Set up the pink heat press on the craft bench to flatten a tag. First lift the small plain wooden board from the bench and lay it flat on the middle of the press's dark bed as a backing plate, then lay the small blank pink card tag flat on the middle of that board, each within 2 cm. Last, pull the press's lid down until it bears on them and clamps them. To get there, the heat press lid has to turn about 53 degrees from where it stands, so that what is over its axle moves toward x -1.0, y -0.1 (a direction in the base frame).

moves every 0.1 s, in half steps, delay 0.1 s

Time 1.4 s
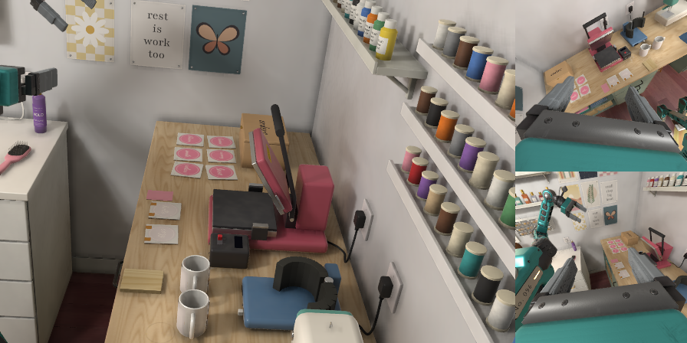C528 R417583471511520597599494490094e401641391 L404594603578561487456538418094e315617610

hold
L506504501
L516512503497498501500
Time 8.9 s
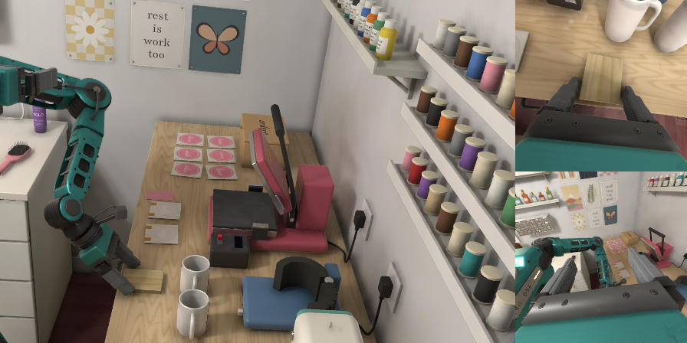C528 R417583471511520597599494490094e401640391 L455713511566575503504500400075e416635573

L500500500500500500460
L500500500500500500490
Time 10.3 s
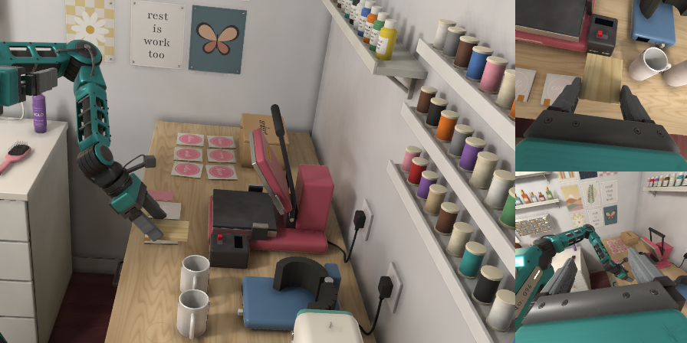C528 R417583471511519597599494490094e401641391 L467693538566575503505500400070e406619595

L543482595
L543482595
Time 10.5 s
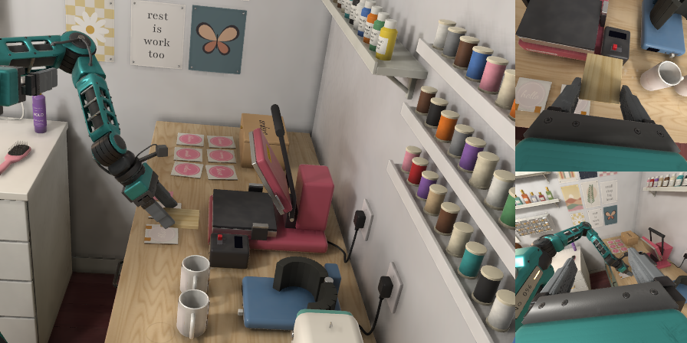C528 R417583471511520597599494490094e401641391 L472691548566575503505500400070e401615600

L545482596
L552488591501498498500e484486512
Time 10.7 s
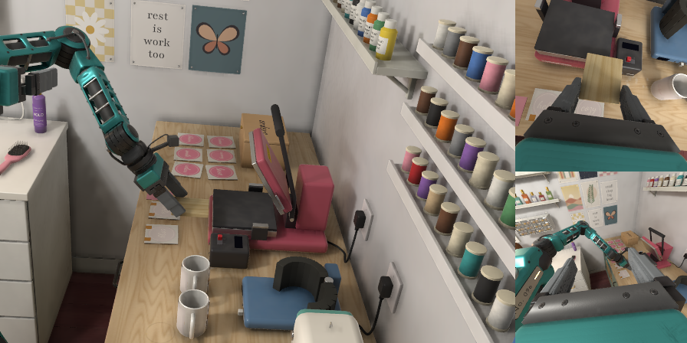C528 R417583471511520597599494490094e401641391 L477689559566575503505500400070e397614604

L562498578e506488496
L570508559e529494480
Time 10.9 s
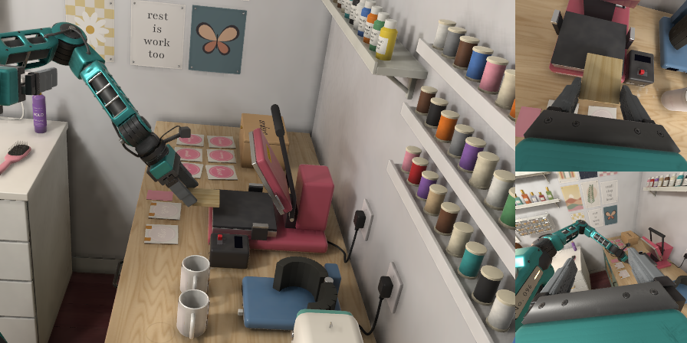C528 R417583471511520597599494490094e401640391 L483688569567574504506500400070e394612606

L574520539e540506468
L574524521
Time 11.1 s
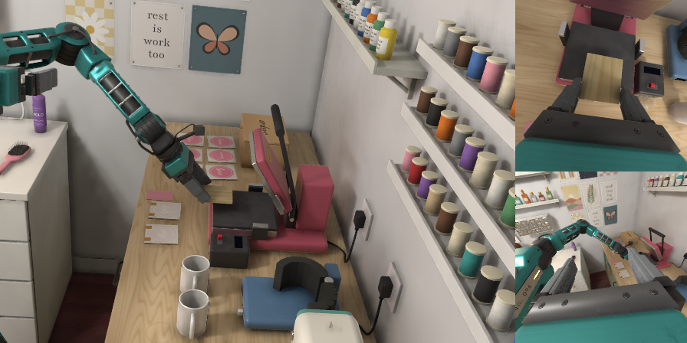C528 R417583471511520597599494490094e401641391 L492689575567574504506500400070e397611603

L566528509
L556524503
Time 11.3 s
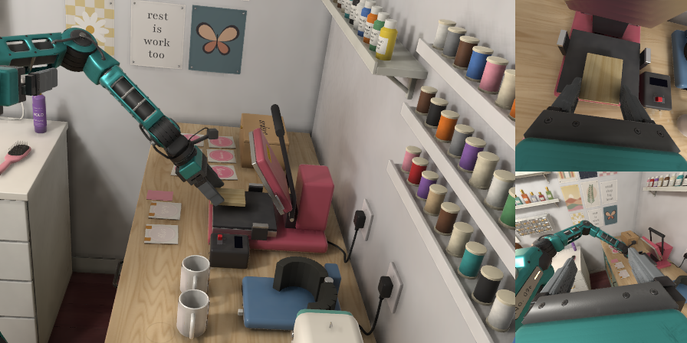C528 R417583471511520597599494490094e401641391 L500692577567574504506500400070e403613599

L537520501
L522512499
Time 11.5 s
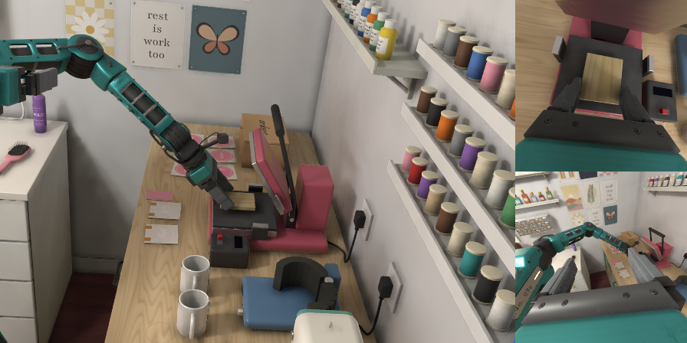C528 R417583471511520597599494490094e401640391 L505694577567574504506500400070e407615594

hold
hold
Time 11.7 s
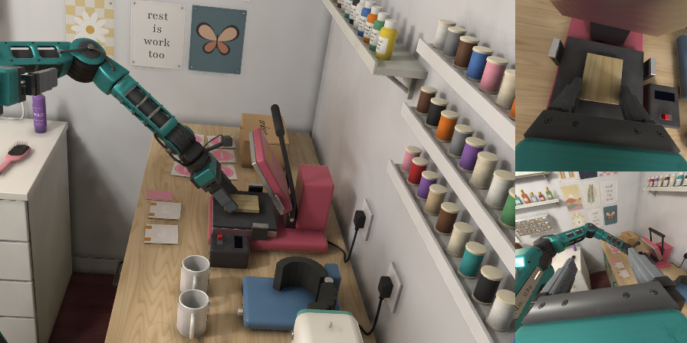C528 R417583471511520597599494490094e401641391 L507696577567574504506500400070e409617591

hold
L498502499
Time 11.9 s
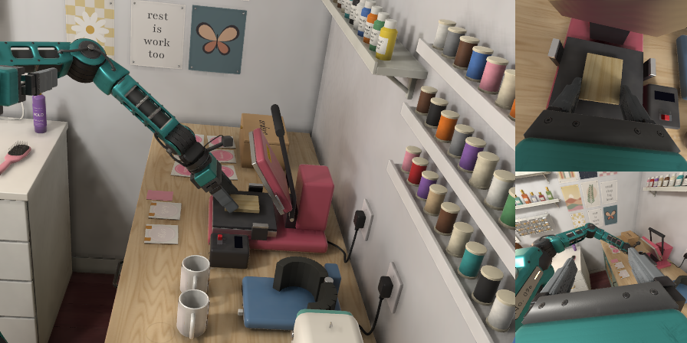C528 R417583471511520597599494490094e401641391 L507696577567574504506500400070e410617591

L496504498
L496506498
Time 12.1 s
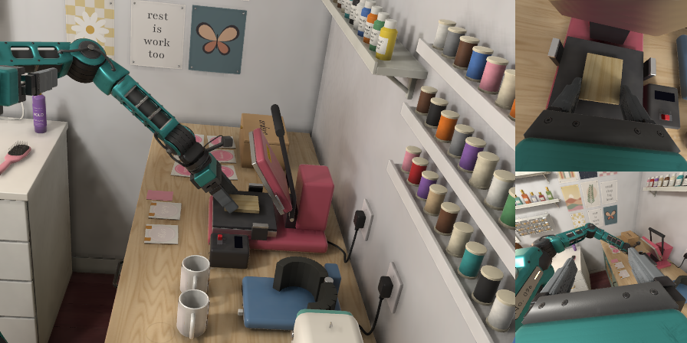C528 R417583471511520597599494490094e401641391 L507696577567574504506500400070e410617591

L498508499
L501510498
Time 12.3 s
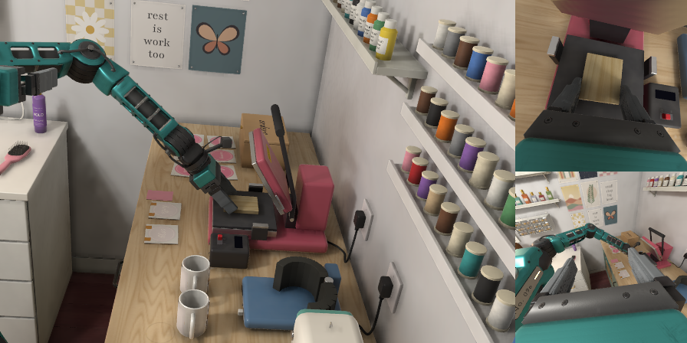C528 R417583471511520597599494490094e401641391 L507697577567574504506500400070e409617591

L501510498
L500510500
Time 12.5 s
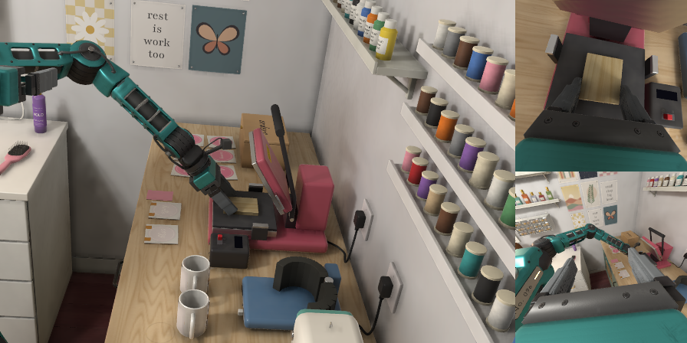C528 R417583471511520597599494490094e401641391 L507697577567574504506500400070e410618591

L500500500
hold
